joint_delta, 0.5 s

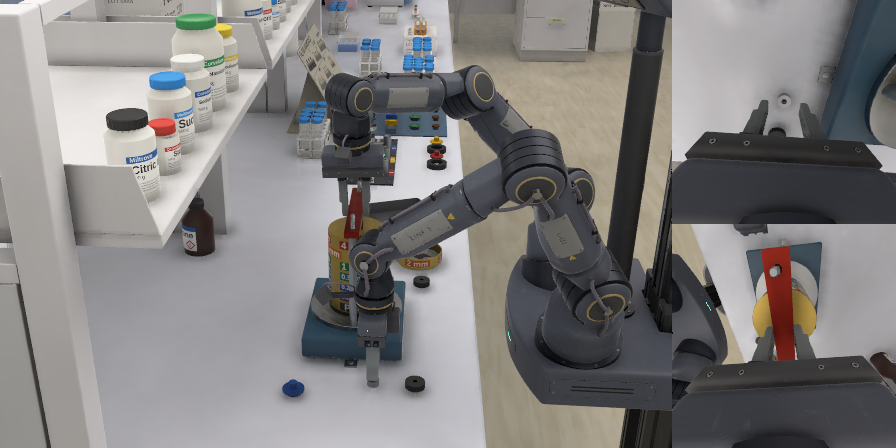R joints -36 53 16 42 -27 104 -44, 486 91 264, -4 -4 -100, 100 0 -4, 27. L joints 17 26 14 105 -33 53 16, 440 278 43, 0 0 -100, 0 -100 0, 44. Torso joints 534. Base. Camera 365 1584 937, 10 -90 -43, -99 -10 -1

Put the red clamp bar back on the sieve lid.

R512468504571501433514519 B500500500
